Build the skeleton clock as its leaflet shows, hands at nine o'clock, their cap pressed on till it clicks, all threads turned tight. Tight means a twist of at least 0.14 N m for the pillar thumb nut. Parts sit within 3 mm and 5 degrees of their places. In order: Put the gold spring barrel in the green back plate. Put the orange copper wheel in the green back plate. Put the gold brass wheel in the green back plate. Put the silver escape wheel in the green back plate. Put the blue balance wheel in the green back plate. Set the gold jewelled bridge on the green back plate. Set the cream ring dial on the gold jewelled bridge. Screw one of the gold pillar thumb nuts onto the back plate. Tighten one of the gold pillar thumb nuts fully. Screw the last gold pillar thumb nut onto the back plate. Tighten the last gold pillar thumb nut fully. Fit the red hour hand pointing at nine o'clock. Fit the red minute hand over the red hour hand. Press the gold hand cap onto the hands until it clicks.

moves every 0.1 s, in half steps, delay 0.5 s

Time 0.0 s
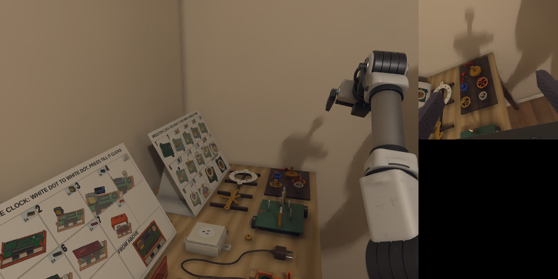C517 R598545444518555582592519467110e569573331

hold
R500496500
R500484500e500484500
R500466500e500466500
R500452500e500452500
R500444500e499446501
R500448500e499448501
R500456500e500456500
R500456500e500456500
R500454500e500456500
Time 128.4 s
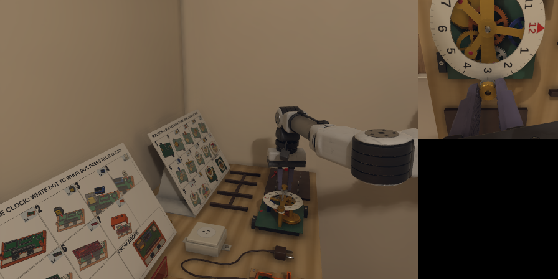C517 R562610463502600500402502518019e578550374

R497500500501604501500e500490497
R497500500501604501500
R497500500501606501500
R497500500501606501500e500494497
R497500500501604501500
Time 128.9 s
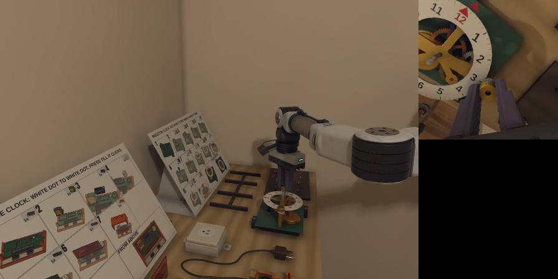C517 R562610463502600500457500590019e578549374

R497500500501604501500
R497500500501604501500e500498500
R499500501501598501500
R499500501501562501500
R499500501500524500500
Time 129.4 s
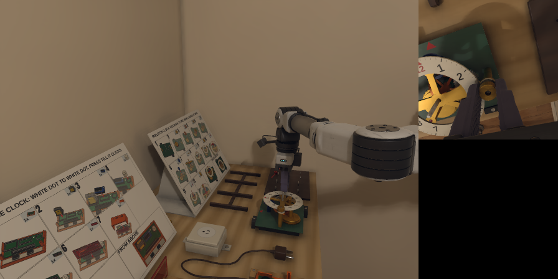C517 R562610463502600500548499588019e578547374

hold
hold
R499500501501500501510
R499500501500500500507
hold
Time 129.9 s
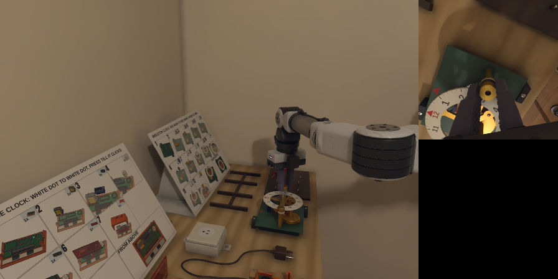C517 R562610462501600500595499532019e578547374

hold
R500498500501492501500
R500498500501454501500e500492497
R500498500500412500500
R500498500499390499500
R501498501500386500500e500502500
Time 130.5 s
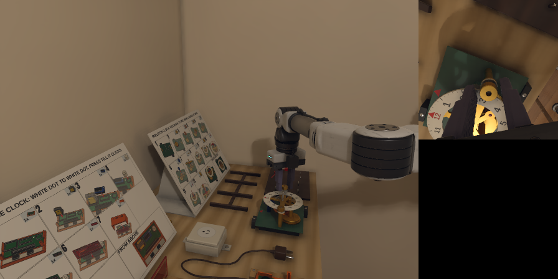C517 R561610463502600500595498531029e578547374

R501500499500386500500
R501498499500386500500e500500500
R501498499500386500500
R500498500500386500500e500500500
R500500500499386499500
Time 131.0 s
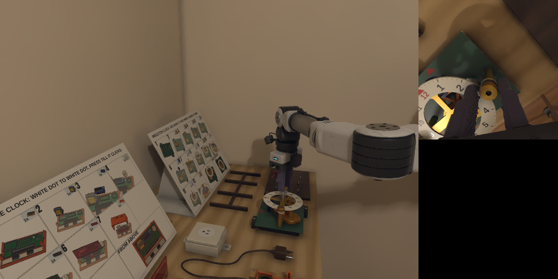C517 R561609463501600500567499574026e578547374

R500498500499386499500e500498500
R501498501500386500500
R500498500500386500500
R500500500500388500500e500502500
R500502500500386500500
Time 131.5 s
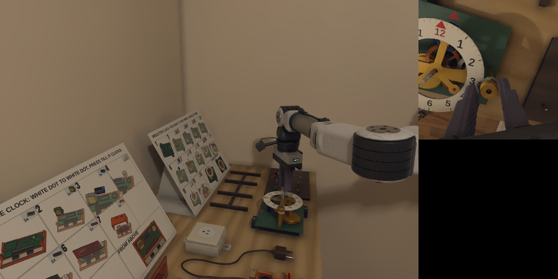C517 R562609462501600500461500592026e578548374

R500500500500386500500
R500500500499386499500e500504503
R500500500499386499500
R500500500500386500500e500502500
R500500500500386500500
